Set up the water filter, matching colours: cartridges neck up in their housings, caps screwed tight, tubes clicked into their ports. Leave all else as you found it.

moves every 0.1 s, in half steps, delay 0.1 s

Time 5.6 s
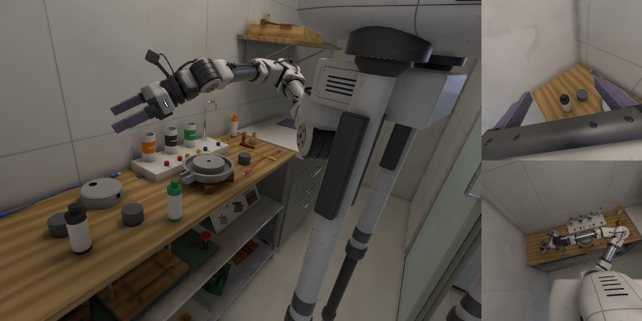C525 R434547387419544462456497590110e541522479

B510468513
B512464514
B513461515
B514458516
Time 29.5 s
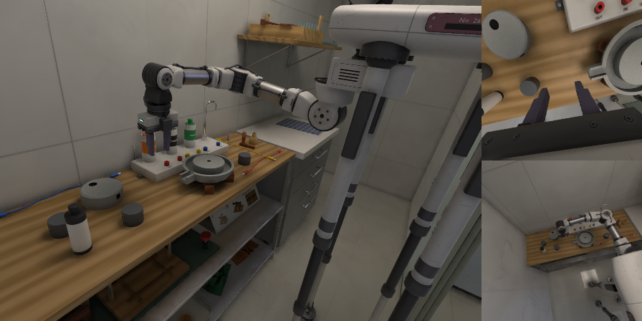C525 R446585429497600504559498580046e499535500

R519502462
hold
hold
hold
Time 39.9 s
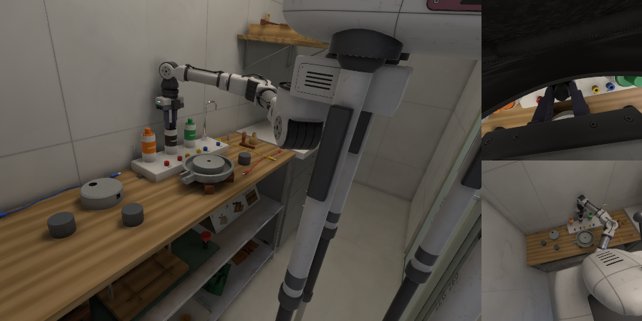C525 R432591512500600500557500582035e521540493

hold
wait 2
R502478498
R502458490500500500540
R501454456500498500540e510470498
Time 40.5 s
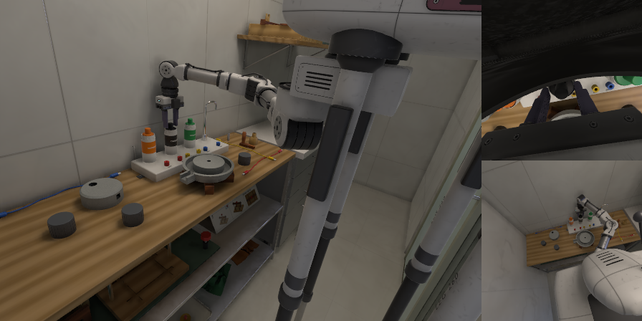C525 R432587511500600500557500582042e521538493

R501472418500494500540
R502496394500492500540
R500514388500492500500
R500526386500492500500e502510502
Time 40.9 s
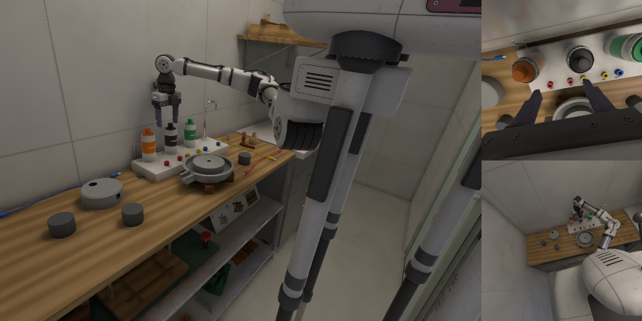C525 R433584495500600500554500584080e523536493

R500530386500492500500e494506500
R502530386498492500500e486508498
R502530388498492500500e480512496
R500530388498492500500e474512494
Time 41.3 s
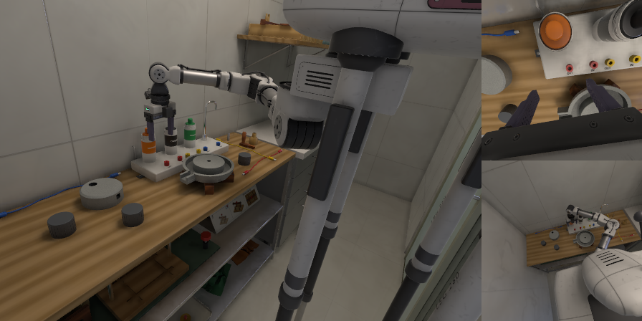C525 R433591469499600501549500587083e521538493

R500530388500492500500
R500528386500492500500
R502530388498492498500
R502530388498492498500e446510481
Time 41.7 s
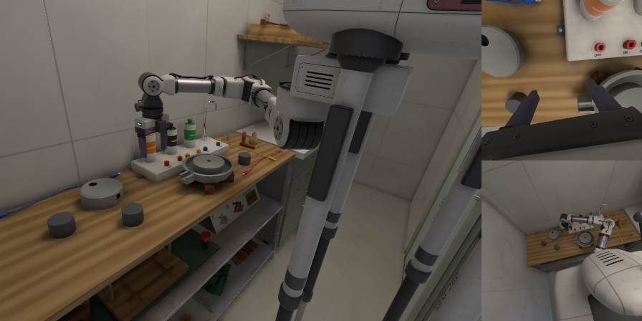C525 R433596449499600501544500590083e515540492

R500530388500492500500e444510479
R500528388500492500500e438506473
R502530388498492500500
R502530388498492500500
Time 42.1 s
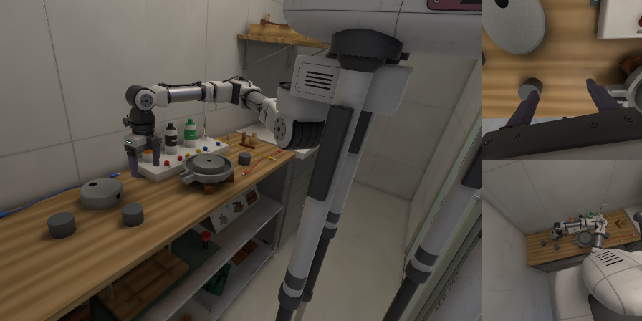C525 R434603424500600500539500592083e500542486

R502528390500492500500
R500524406500494500500
R501520426e451508467
R501512458498498500500
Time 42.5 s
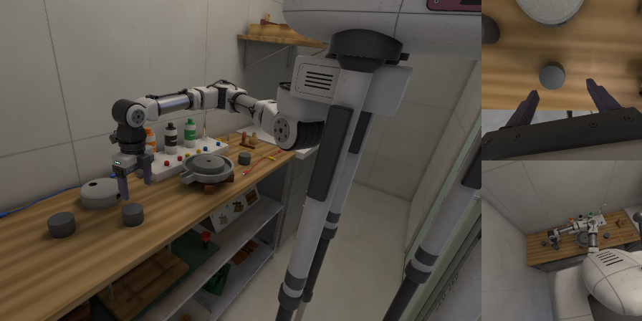C525 R434608405500600500535500594083e488546478

hold
hold
hold
hold
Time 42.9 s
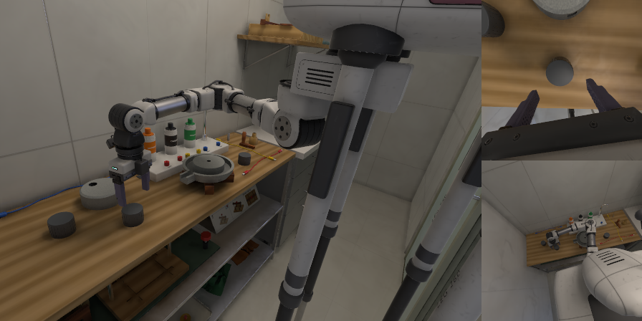C525 R434608403500600500534500594083e487546477

R494514500
R488532502
R484552504
R486562504
R490562502502498502500e496524496
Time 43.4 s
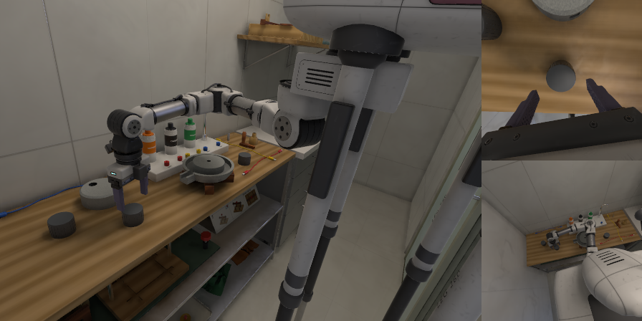C525 R432616403500600500534500594083e486551476

R496556502
R500540502
R500526500
hold
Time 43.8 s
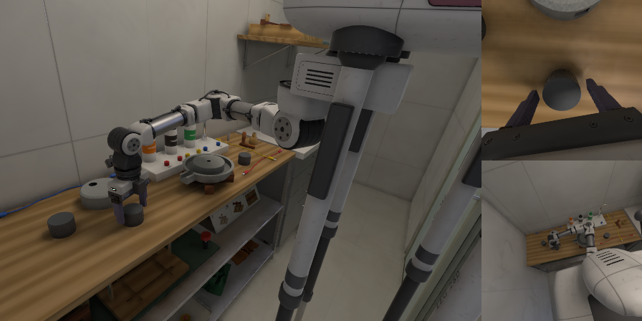C525 R431626404499600500534500594083e485555475

hold
hold
R500500500500500500460
R500500500500500500460
R500502500500500500460
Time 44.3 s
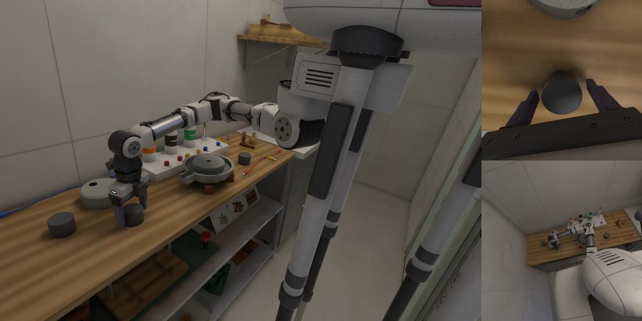C525 R431626404499600501534500594083e485555475

R500500500500500500460
R500500500500500500460
R500500500500500500490
R500500500500500500490
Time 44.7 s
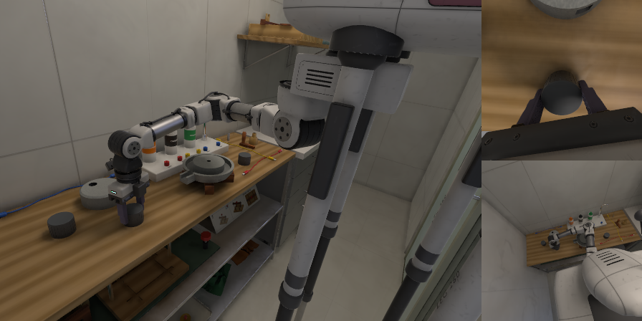C525 R431627404499600500534500594058e485555475

R502500500500500500490
hold
R500500500
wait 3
R500478504
R498456512
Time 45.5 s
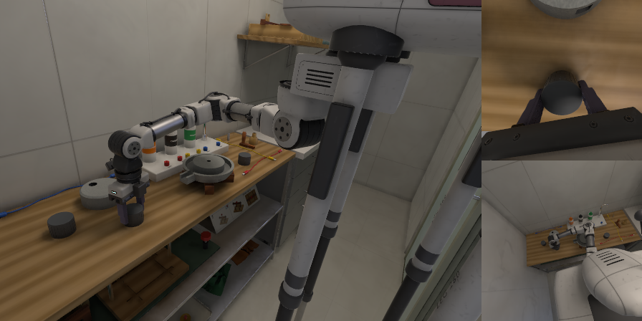C525 R431626404499600501534500594058e485555476

R495434540500498500500
R491428568500496498500e539458531
R490426588500494498500e549452537
R488428594500492500500
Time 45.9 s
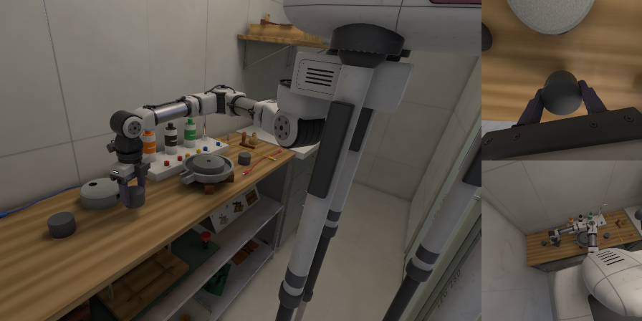C525 R429611416500600500531500595058e492546481

R490436598500492500500
R488438604500492500500
R488448606500492500500e550472525
R488452608500492500500e544470519
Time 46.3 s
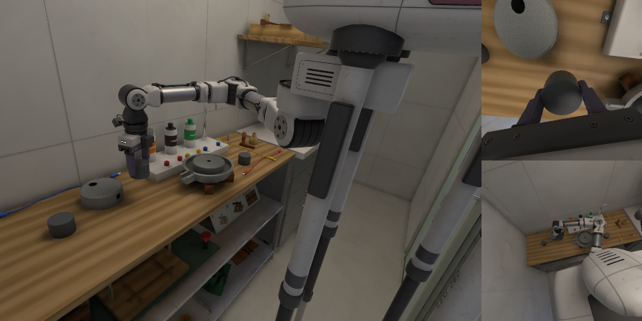C525 R427599436500600500525500597058e503541487

R486454610502492500500
R488454610502492500500
R488454610500490500500
R488454610500490500500
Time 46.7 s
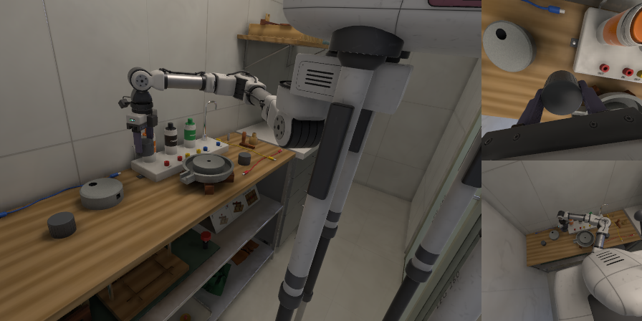C525 R425591455500600500521500598058e508538489

R486456610500492500500e510476502
R488458606502492500500
R490464592502494500500
R493474572502494500500
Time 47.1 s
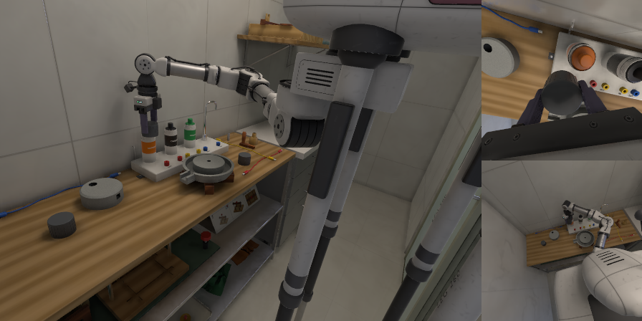C525 R422581479500600500514500599058e512533490

R495486542
hold
hold
hold
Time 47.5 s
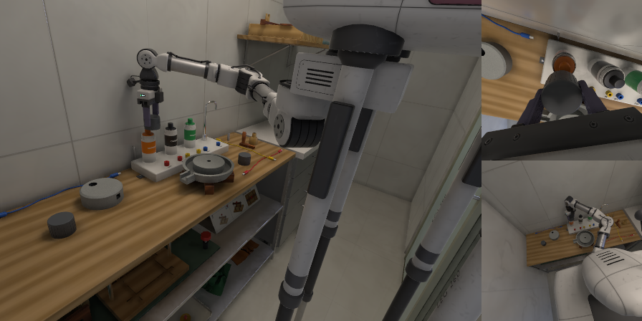C525 R421579485500600501512499599058e511533490

hold
R494500504500484500500
R486500508500466500500
R480500510500448500500e480500492
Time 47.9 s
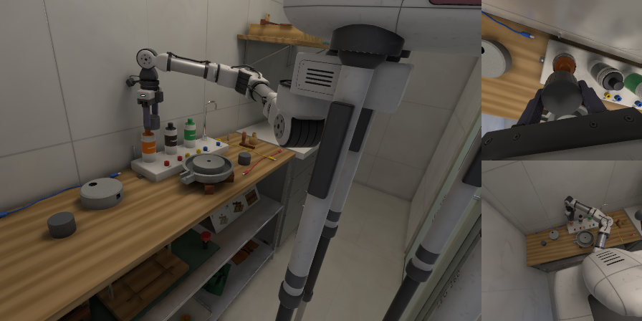C525 R420579485500600501501499600058e510533489

R478502512500438500500e482502492
R478506512500432500500e482504492
R482514510500432502500e486510496
R488524506500432502500e490512498
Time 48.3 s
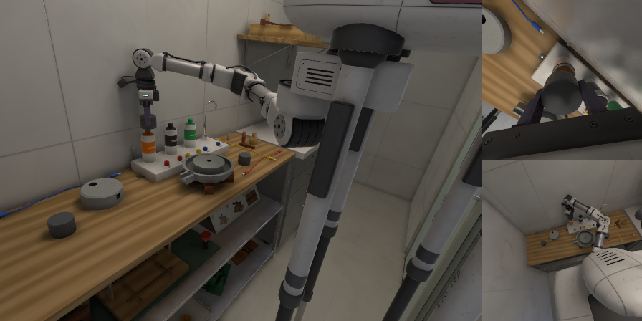C525 R416580487500600500463500593058e507534488

R494528504500432500500
R498532502500442500500
R500532500500454500500
R502526500500474500500
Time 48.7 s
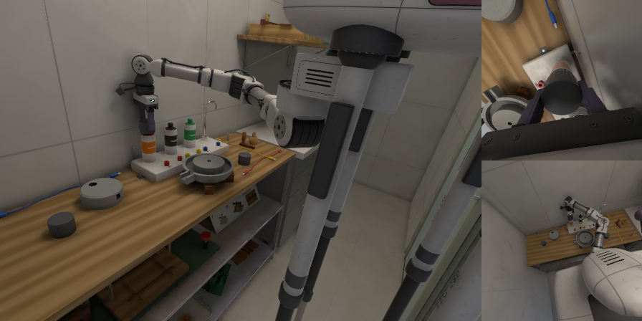C525 R415586488500600500428500569058e505537488

R500518500
hold
hold
hold
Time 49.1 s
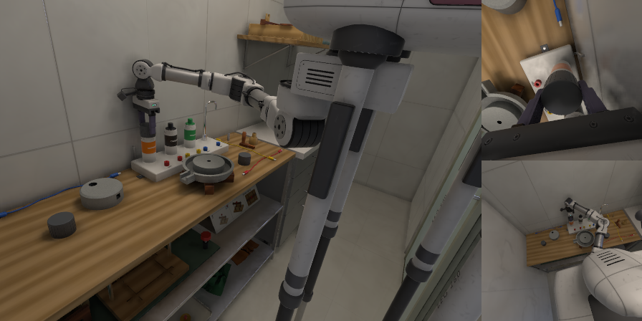C525 R415589488500600500422500563058e506540488

R500502498500546500500e498496500
R498502498500592500500
R498502498500618500500e502496500
R498502498500620500500
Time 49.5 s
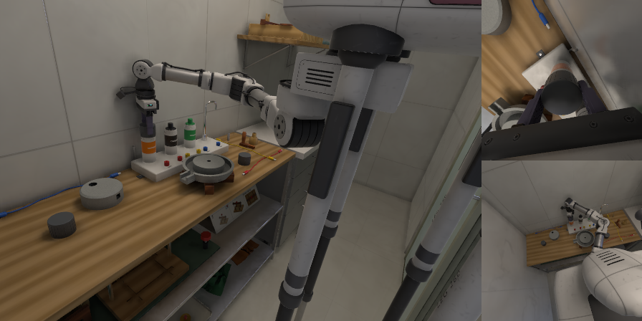C525 R415589488500600500462499593058e506539488

R500502498500620500500e500494500
R500502498500620500500
R500504498500620500500e502494500
R498504498500620500500
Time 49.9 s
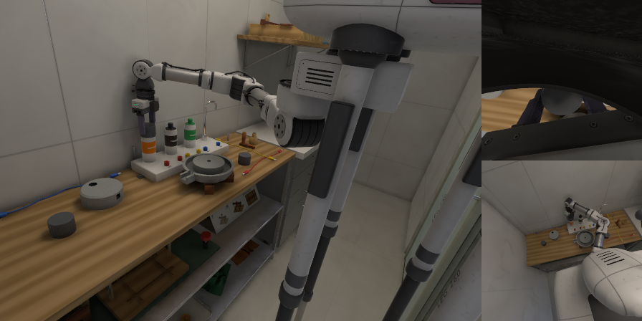C525 R415589488500600501533500594058e506538488

R498504498500620500500e496492498
R498504498500622500500
R498504498500622500500
R498504498500620500500e502498500
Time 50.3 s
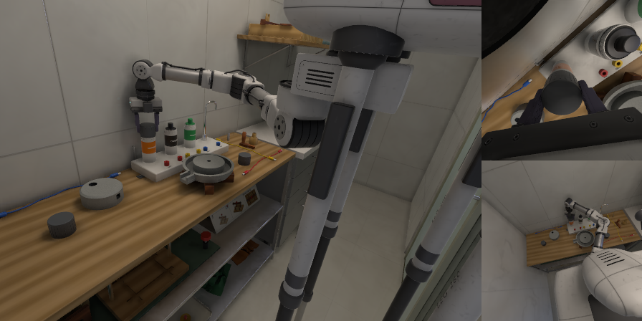C525 R415589488500600501592500538058e506537488

R498504498500620500500
R498504498500612500511e502494500
R498502498500576500500
R498502498500528500500
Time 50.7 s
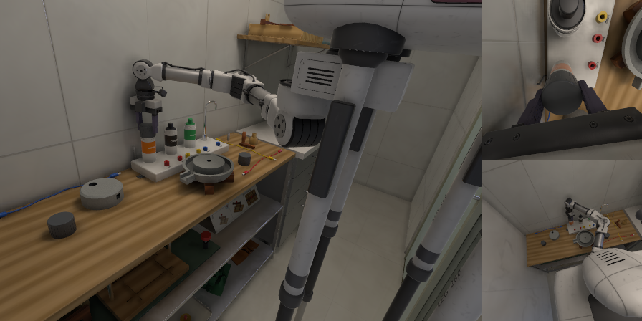C525 R416589488500600501592500462058e506537488

R498504498500464500500
R500500500500412500500e502502500
R500498500500386500500
R500498500500380500500e502502500
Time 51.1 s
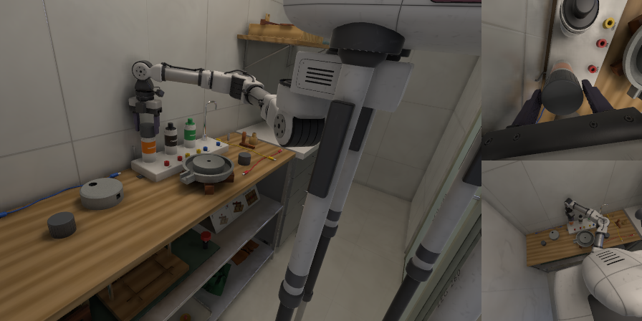C525 R415589488500600501600500503069e506537488

R500500500500380500500
R500500500500380500500e498500500
R500500500500380500500
R500500500500380500500e498502500
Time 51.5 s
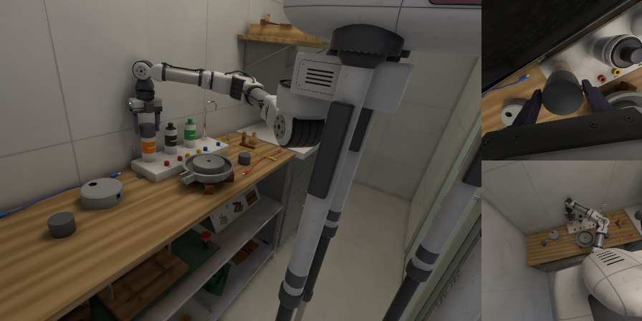C525 R415589488500600501572500569069e506538488

R500502500500380500500
R500500500500380500500e500502500
R500500500500380500500
R500500500500382500500e500502500
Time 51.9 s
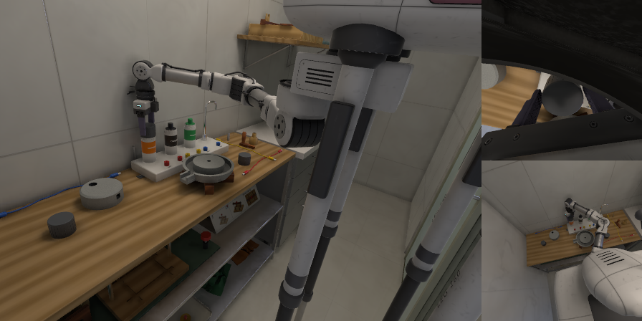C525 R415589488499600500497500600069e506539488

R500502500500382500500
R500500500502388500460e500500500
R500500500502428500460
R500498500500480500460
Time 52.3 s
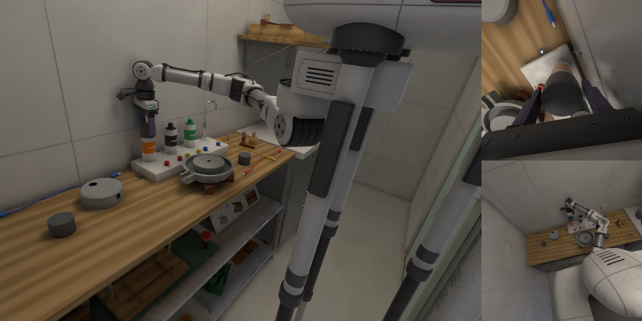C525 R415590488499600501427499569069e506540488

R500500500500544500460
R500500500500590500490e502496500
R500500500500614500490
R500500500500618500490e500490498
